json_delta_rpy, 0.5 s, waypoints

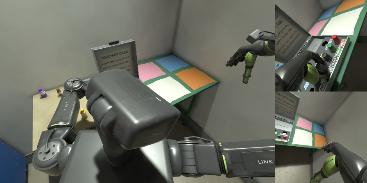R 315 -451 1197, 0 0 -100, 100 0 0, 96, tips 15 -12 123, 21 106 124, 4 106 125, -13 107 122, -28 104 102. L 408 -50 850, 2 0 -100, -100 4 -2, 36, tips 15 -22 124, 24 -73 125, 6 -72 126, -10 -41 61, -22 -40 56. Base. Camera -129 -58 1497, 73 1 -68, 1 -100 -1

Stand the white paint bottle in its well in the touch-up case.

{"right": {"position": {"x": 0.2, "y": 0.1, "z": 0.0}, "rotation": {"roll": -0.1, "pitch": 0.0, "yaw": 0.0}}, "left": {"position": {"x": 0.0, "y": 0.3, "z": 13.9}, "thumb": {"thumb_x": 0.1, "thumb_y": -0.1, "thumb_z": 0.0}, "index": {"index_x": 0.0, "index_y": 0.2, "index_z": 0.0}, "ring": {"ring_x": 0.0, "ring_y": -0.2, "ring_z": 3.7}, "little": {"little_x": -0.1, "little_y": -0.2, "little_z": 2.3}}}
